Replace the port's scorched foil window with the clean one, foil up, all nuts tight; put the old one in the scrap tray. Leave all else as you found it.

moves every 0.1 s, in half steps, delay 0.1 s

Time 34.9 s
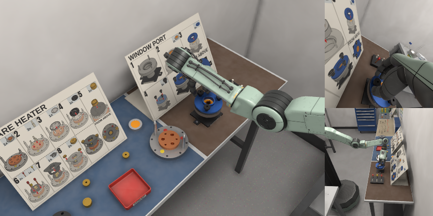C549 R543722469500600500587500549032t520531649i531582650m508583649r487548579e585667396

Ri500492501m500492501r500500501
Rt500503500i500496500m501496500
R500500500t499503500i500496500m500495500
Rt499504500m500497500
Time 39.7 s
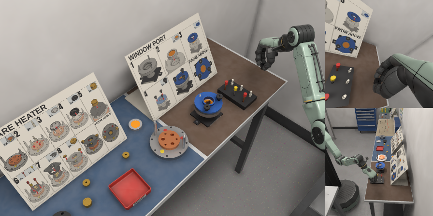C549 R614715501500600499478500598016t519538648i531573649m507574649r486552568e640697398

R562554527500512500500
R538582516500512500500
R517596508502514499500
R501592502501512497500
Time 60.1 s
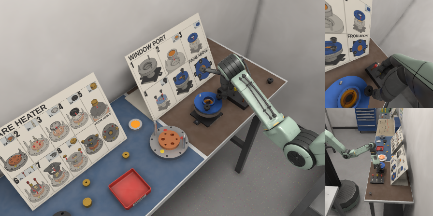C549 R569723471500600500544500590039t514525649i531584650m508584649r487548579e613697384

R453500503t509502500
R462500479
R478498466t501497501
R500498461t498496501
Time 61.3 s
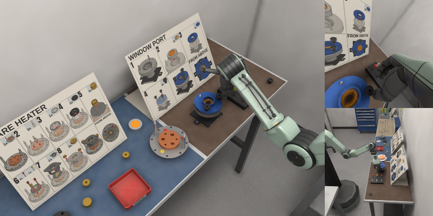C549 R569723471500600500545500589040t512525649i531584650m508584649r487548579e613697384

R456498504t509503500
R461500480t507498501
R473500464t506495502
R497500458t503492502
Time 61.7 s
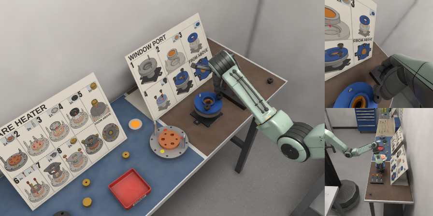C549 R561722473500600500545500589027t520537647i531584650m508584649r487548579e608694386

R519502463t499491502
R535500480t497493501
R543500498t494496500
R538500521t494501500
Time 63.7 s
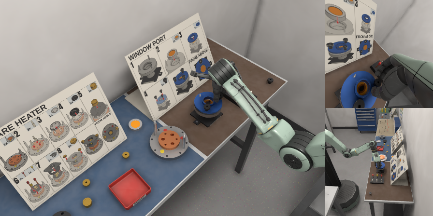C549 R561722464500600500545500589035t520529649i531583650m508583649r487548579e610697381

Rt500502500i500497500m500498500r500500501
Rt500504500i500495500m500495500r500500501
Rm500493501
Rt500503500i500495500m500496500
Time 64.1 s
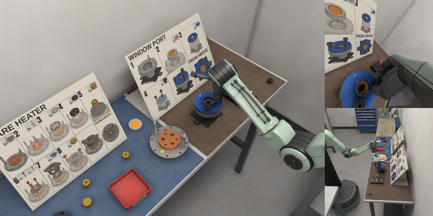C549 R561723464500600500545500589027t520533648i531579650m508580649r487548580e610698380

Rt500503500i500495500m500496500
Rt499500500i500499500m500499500
Rt500506499i499498499m500496499r500500498
Rt501513496i499496498m499493497r500500496
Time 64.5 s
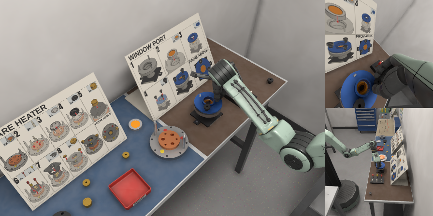C549 R561723464500600500545500589021t520535649i531574650m508576650r487548580e610698380

Rt502517495i499494498m499492497
R500498500m499492497r500500496
R500496500500494500500t501513497r500500497
R501496502500464500500t500510498i499496499m500493498r500500497
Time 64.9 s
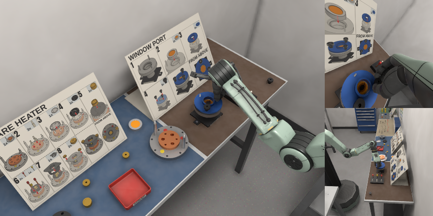C549 R561723464500600500544500590017t520538648i530573649m508575650r487549575e610698380

R501496502500434500500r500501497
R502496499501422502500t500511497r500501497
R502498499501420502500t500514496i500496499m500493497r500501497
R501498502501422502500t499515495i500495498m500492496r500501497
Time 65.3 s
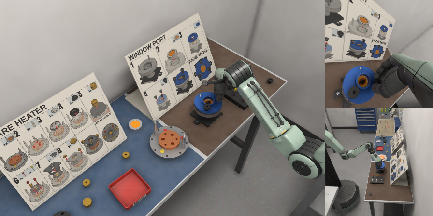C549 R561723464500600500498500600017t521537649i530572649m508574650r487550571e617702377

R501498502501422502500t499516495i499494498r500501497
R501496502501422502500r500501498
R501496502499424503500i499496499r500501499
R502496504499424503500
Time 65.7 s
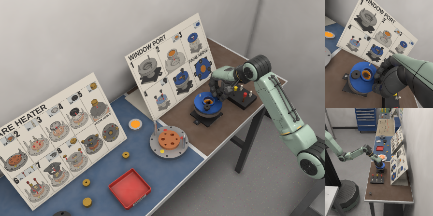C549 R561723463501600500442500582016t521537648i530571649m508574649r487551568e625705378

R500496504501422502500
R500496504501428502500
R499496503498456501500
R499496503498484501500
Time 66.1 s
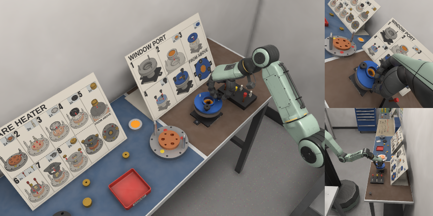C549 R561722464500600501409500541016t521537648i530571649m508574649r487551568e628702386

hold
hold
Rt498516495
R499498503
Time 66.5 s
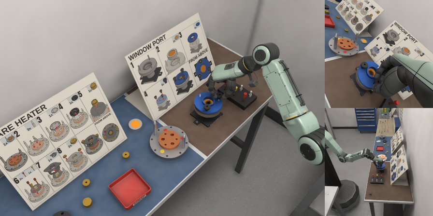C549 R561722464500600500407500538016t521537648i530571649m508574649r487551568e627701388

hold
hold
R499480503
R508466508500502500500
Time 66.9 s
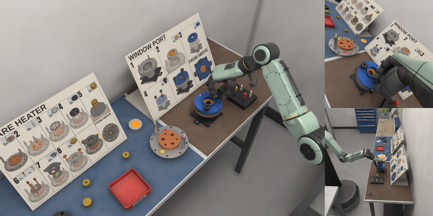C549 R561722464500600500407500538016t520538648i530571649m508575650r487551568e627701388

R534466522
R564476537500502500500t500509497i500498499m500492497
R585486548
R591496552500502500500
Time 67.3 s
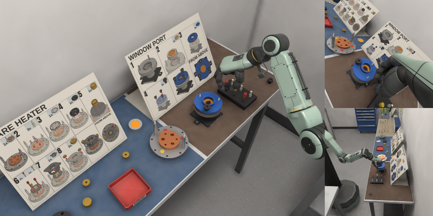C549 R571715470500600500408500539017t519537648i531571649m508575650r487551568e629699392

R591500552t500511497m499492497
R591500552499502498500t501513497i499497500m499491497
R591500552499504498500t501515496i499496499m499490496
R591500552
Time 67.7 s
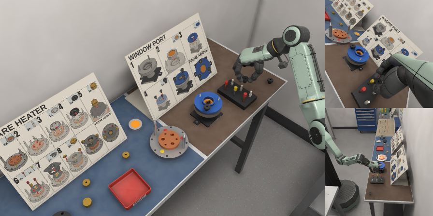C549 R591715481500600500409500541016t519538648i531572649m508575650r487551568e638697398

R591502554500502500500
R588510551
R572538540502502499500
R552570529
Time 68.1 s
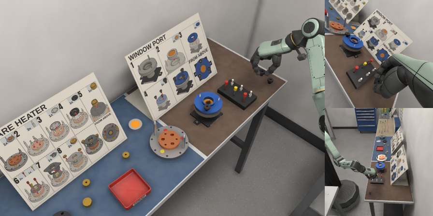C549 R611717492499600500409500542016t519538648i531571649m508575650r487551568e646693405

R527590517500502500500
R509596505
R500584500501502497500
R497564499
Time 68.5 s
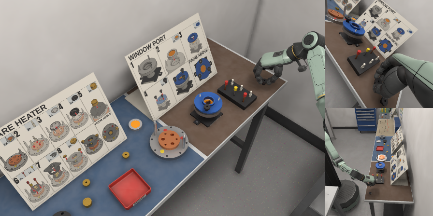C549 R617736495499600499410500543016t519538648i531571649m508575650r487551568e650694403

R497540499502502499500
R499524498
R499510498t501512497i499497499
Rt500509498i499498500m500492497
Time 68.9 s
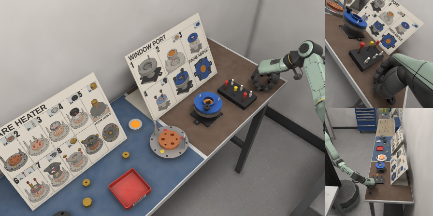C549 R616744495500600499410500544016t519538648i531571649m508575650r487551568e649696401

R497502499
Rt500510497
Ri500498499
Rt501512497i500497499m500492497
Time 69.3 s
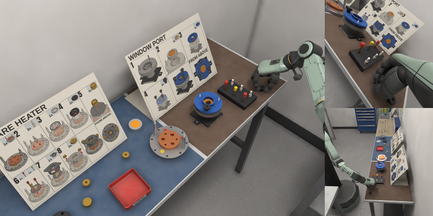C549 R616744495500600500410500544017t519537648i530572650m508575650r487551568e649696401

Rt501514496m500491496
Rt501516496i499496499m499490496
Rt500512497i499497499m499492497
Rt500504499i500499499m500497499
Rt500499500i500501500m501500500
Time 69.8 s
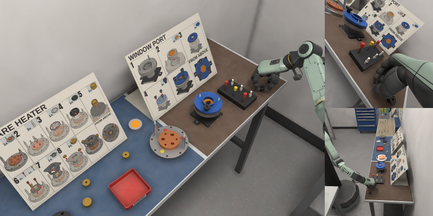C549 R616744495500600500410500544016t520538648i530571649m508575650r487551568e649696401

Rm501501500
Rt500499500i500501500m500501500
Ri500502500m500501500
Rt500497500i500504500m500503500
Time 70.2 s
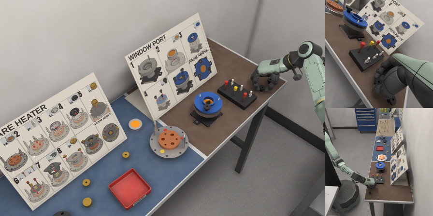C549 R616745495500600500410500544020t519535649i530572649m509576650r487551568e649696401

Rt500493500i500509501m500508500r500499503
Rt500493500i500509501r500498507
Rt500496500r500497508
Rm500501500r500498507
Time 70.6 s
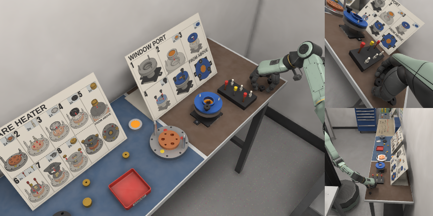C549 R616745495500600500410500544035t519529649i530582650m509584650r487549572e649696401

Rr500499505
R500496500
R500482500r500500502
R500462500i500501500
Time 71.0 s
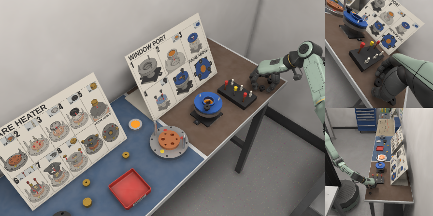C549 R616744495500600500410500544036t519528648i530583650m509584650r487548579e649696401

R500434500500502500500
R499412498500502500500
R490400493500502500500
R476404484
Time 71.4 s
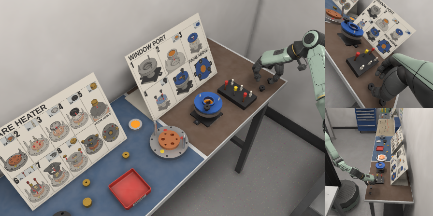C549 R616728495500600500411500545037t519528649i530584650m509584650r487548579e649695402

R449436468500502500500
R424474451
R410496439497502499500
R408498440
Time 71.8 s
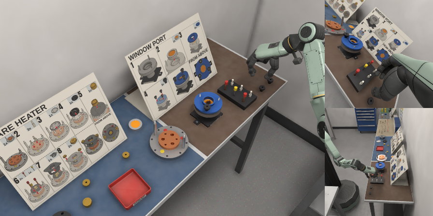C549 R603717487500600501411500546037t519528649i530584650m509584650r487548579e645696401

R410500439498502501500
R411500441
R411500441501502502500
R410500439
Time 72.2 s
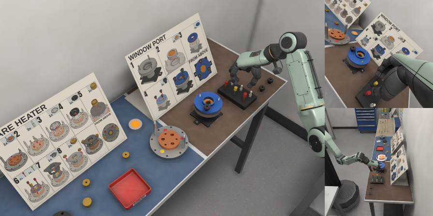C549 R586717475500600500412500548037t519528649i530584650m509584650r487548579e636700393

R410500439500502500500
R411500441
R411500441498502501500
R413502442
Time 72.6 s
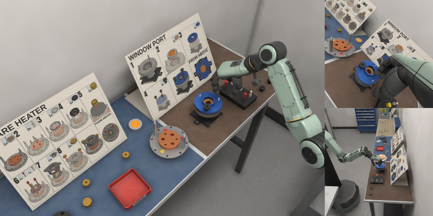C549 R563717460501600500413501549037t519528649i530584650m509584650r487548579e629702385

R423512449501502502500
R440522459
R466526478
R490526493
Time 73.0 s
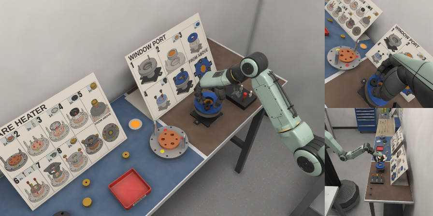C549 R548720450501600500414500550037t519528649i530584650m509584650r487548579e623703380

R500518500
hold
hold
R500500500
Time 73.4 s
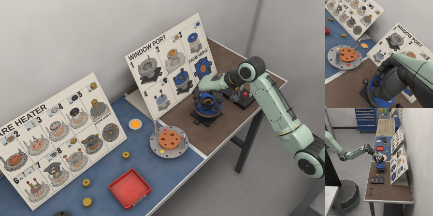C549 R547723450500600500414500550037t519528649i530584650m509584650r487548579e623704378

hold
hold
R503504501500504500500t500503500i500497500m500497500
R503506501500508500500t501509499i500495499m499496499r500501499
Rt500501500i500498500m500499500r500501500
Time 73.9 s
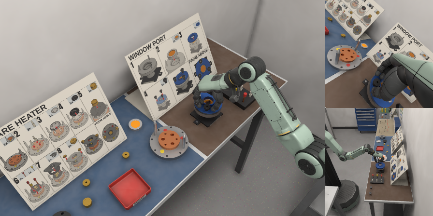C549 R548723450500600500414500551035t519529649i530583650m509583650r487548579e623704378

R502500499500502500500t500502500i500497500m500497500
Rt500502500i500496500m500496500r500500501
R500500500t500503500i500495500
Rt500503500i500495500m500495500
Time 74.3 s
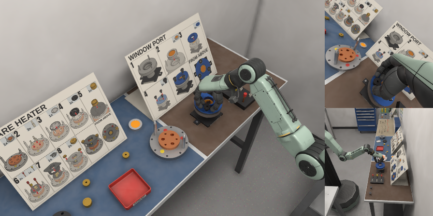C549 R548724450500600500416500554027t520533648i530579650m508579650r487549579e624704377

Rt499500500i500495500
Rt500498500i500495500m500501500
Rt500501500i500499500m500499500
Rt501516496i499493497m499493497r500500498
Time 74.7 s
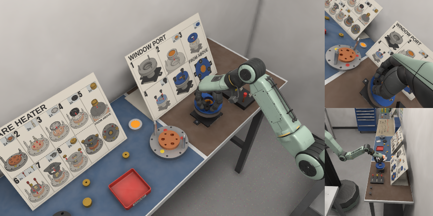C549 R548724450500600500416500554021t519534648i531573650m508575650r487549580e624704377

Rt502523494i498490496m499489496r500500496
hold
R500500500500496500500t503524492i498488496m500491497r500500496
R501500502500478500500t503528490i498485495m500489496r500500497
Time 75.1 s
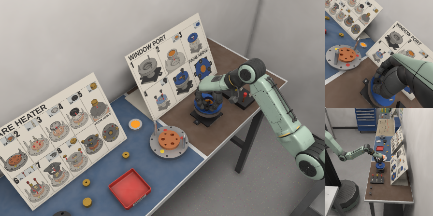C549 R548724450500600500416500554016t519537648i530572650m508573648r487549576e624704377

R501500502500456500500t504530488i498484494m500488495r500500497
R498500501500446500500t503531488i497482493m499487494r500501497
R498500501500446500500t501531488i497481493m499488495r500501497
R499500498498452501500t499535485i496479492m499487494r500501497
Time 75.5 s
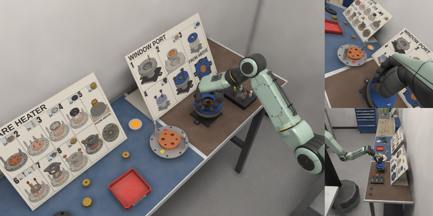C549 R548724450500600501404500529015t524538648i531573650m508570648r487549572e623702382

R500498500498460501500t498539483i496477491m500486494r500501497
R497498499500464500500t497542479i496475489m500484492
R499500498500466500500t495541480i496474489r500501498
R499498498500468500500t493541480m500486493r500501499
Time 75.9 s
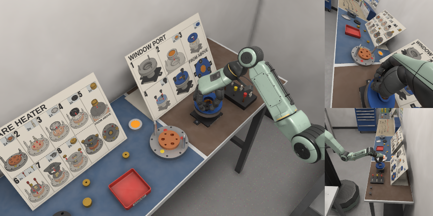C549 R548724451500600500400500497011t529540648i532573650m507568648r487551569e621698389

R498498496499468498500t491540480
R499498498499466498500
R499500498498466501500t490540480i497472488m501488493
R500500496500466500500
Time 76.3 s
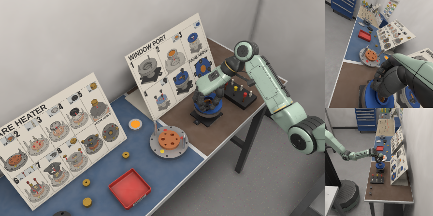C549 R548724451500600500403500477011t529540648i529574650m506566648r487551568e619694394

R499498494500468500500t489540480m501490495
R497498493500480500500t489539481i491476490m501489494
hold
Ri490479491m501484492
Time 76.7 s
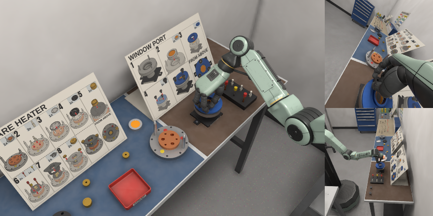C549 R548724451500600500411500454009t524541647i537570649m506570649r487551568e617690399

Rt500538481m500479490
R498500501t506537482m500477489
R499502503t514536484i494480491
hold
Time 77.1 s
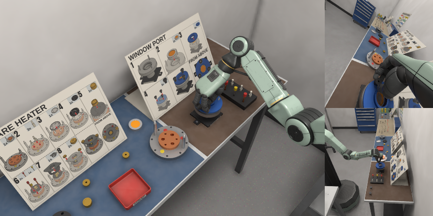C549 R548724450499600500412499453008t505543645i533568649m508574650r487551568e617690398

Rt518536484m496478489
R502500504
R500500500500500500500t520536484i492482491m496477489
hold
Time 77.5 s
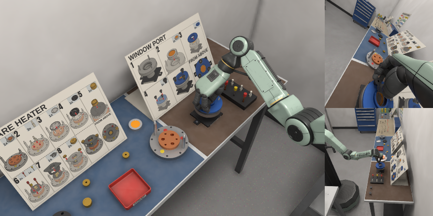C549 R548724450499600500412499453007t507543645i535566649m508574649r487551568e617690399

Rt521537482i492481490m500477488
hold
Rt520538482i492477489m498478489
hold
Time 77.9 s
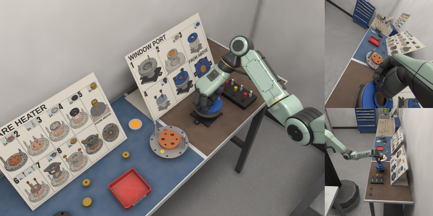C549 R548724450499600500412499453010t510541646i534569649m512573649r487551568e617690399

Rt519540481i493475488m496479490
hold
R499502498t510536484i498474489m503487493
R498502496500502500500t502516495i500488496m501496497
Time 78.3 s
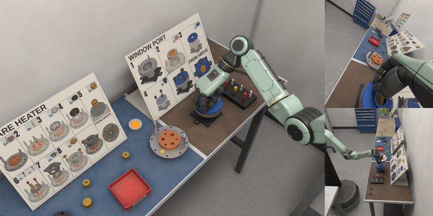C549 R548724451499600500411499453012t520539648i528575651m504567648r487551568e617690399

R498502496501506497500t496500500i501499500m499502501
R498502495501508497500i499500500m498502500
R498502496500508500500t497500499i499500500
R499500498500506500500t499501499i499501500m500502500
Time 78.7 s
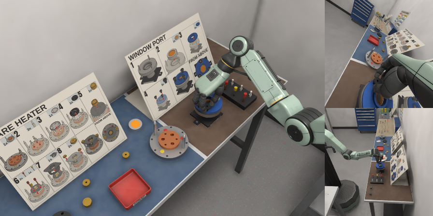C549 R548724450500600500410500457016t518537648i529576651m504569648r487551568e616690398

R500500500500506500500t500500499i500502500m500503500
R499498498500508500500t500496500i500506500m500508501r500499502
R497496499500508500500t501492500i501507499m502514501r500498506
R482498508500508500500t502491500i502506499m503511501r500497508
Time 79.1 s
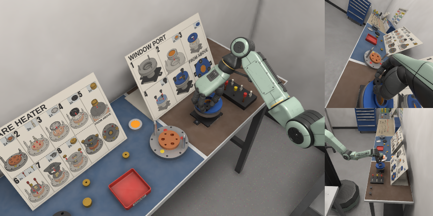C549 R548724450500600500408500462022t517535648i528578651m504573648r487551568e617691397

R462500517500512500500t502496501m503505501r500498508
R453500512500514500500i501501500r500499506
R455500498501514502500m501500500
R467500480501512502500t501505500m501500500
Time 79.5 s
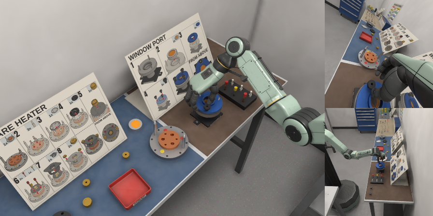C549 R541723453501600499405500469040t519524649i530584650m507583650r487548578e614689398

R483500466500512500500t502506500
R500500461500514500500t505505500
R520502465500514500500t507502500
R536502482500514500500t507497501r500500501
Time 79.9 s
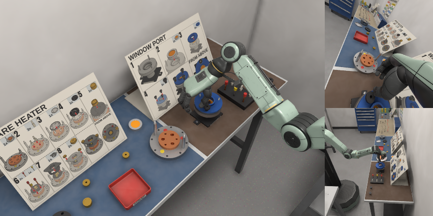C549 R536723447500600500402500479031t516533648i530584650m508584650r487548579e613692393

R542502501500514500500t504495501
R536502521500514500500t501493501
R525502537500514500500t497493501
R505500541500512500500t495494500
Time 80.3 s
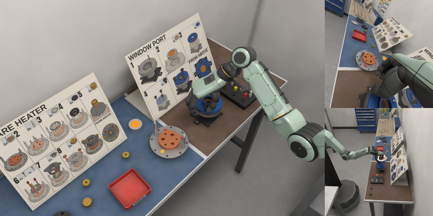C549 R544723446500600500401500489033t526532649i530584650m508584650r487548580e619697389

R488498542500512500500t492497500
R470498531500514500500t492502499
R462500512502514499500t494505499
R463500490503512501500t498506499
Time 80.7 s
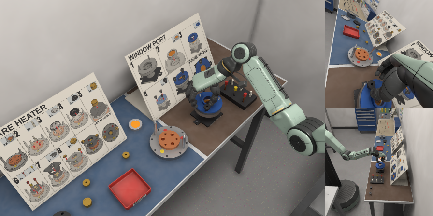C549 R542723454500600499400500499042t519523649i530584650m508584650r487548580e617694393

R473500473501512502500t501505500
R491498465500514500500t503504500
R508498464500514500500t506502500
R523498468500514500500t513501501
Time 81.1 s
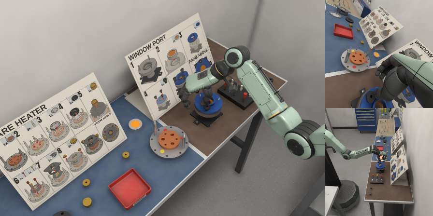C549 R537723451500600500400500509035t508530647i530584650m508584650r487548580e616696389

R535498476500514500500t518498502
R542496490497514499500t518490504
R541500515499516498500t513482505
R529504540499516498500t505477505
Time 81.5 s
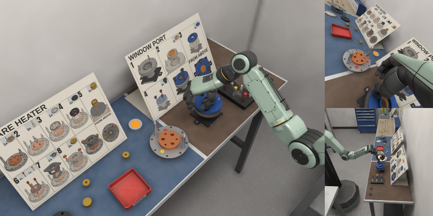C549 R540723448499600501401499516019t519546644i530584650m508584650r487548580e620700384

R509506551499516498500t498481503
R484504544500514500500t496488501
R467500525500512500500t495498500
R461498502502514499500t493506500
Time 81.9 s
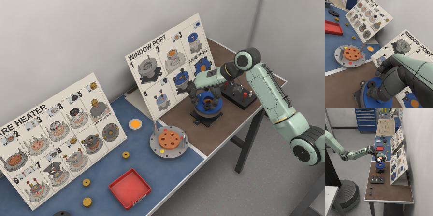C549 R544723456500600499404500529049t530515650i530584650m508584650r487548580e620699387

R462498484503514501500t493515500
R473500468501514502500t498522499
R485500461501514502500t506526499
R502500460500514500500t515528499
